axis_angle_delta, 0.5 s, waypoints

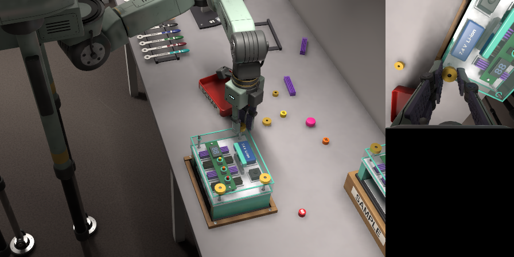R 561 -293 127, 0 0 -100, -90 -44 0, 23. Base. Camera 164 -1179 1135, 20 65 -73, 96 -29 0

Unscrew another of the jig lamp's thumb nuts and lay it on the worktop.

position: 0.0 -0.1 0.0; rotation: 0.00 0.00 1.00 50.8; gripper: 1.3
